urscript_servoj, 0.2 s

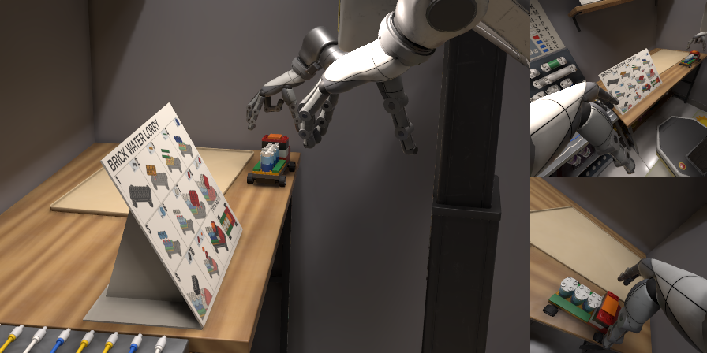R joints -29 60 -20 133 8 -48 49, 367 -394 128, 0 0 -100, 100 5 0, 104, tips 9 -9 133, 25 111 135, 6 112 135, -11 43 72. L joints -56 20 83 136 117 -103 -27, 30 500 345, -7 -33 -94, -98 19 0, 104, tips 9 10 133, 25 -112 135, 6 -113 135, -11 -113 131. Torso joints 874. Base. Camera -87 1430 578, 24 -92 -30, -97 -26 2
servoj([-0.4981, 1.0426, -0.3499, 2.3137, 0.1459, -0.8425, 0.8603]) # right
rq_move(0) # right
set_thumb([0.009, -0.009, 0.133]) # right
set_index([0.025, 0.111, 0.135]) # right
set_middle([0.006, 0.112, 0.135]) # right
set_ring([-0.011, 0.043, 0.072]) # right
servoj([-0.9831, 0.3440, 1.4510, 2.3651, 2.0432, -1.8054, -0.4684]) # left
rq_move(0) # left
set_thumb([0.009, 0.010, 0.133]) # left
set_index([0.025, -0.112, 0.135]) # left
set_middle([0.006, -0.113, 0.135]) # left
set_ring([-0.011, -0.113, 0.131]) # left
set_torso([0.874])
set_base([0.000, 0.000, 0.0000])

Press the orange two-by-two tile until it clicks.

servoj([-0.4848, 1.0111, -0.3759, 2.2609, 0.1221, -0.8114, 0.8493]) # right
rq_move(43) # right
set_thumb([0.011, 0.002, 0.133]) # right
set_index([0.025, 0.100, 0.135]) # right
set_middle([0.006, 0.101, 0.135]) # right
set_base([0.000, 0.000, 0.0001])
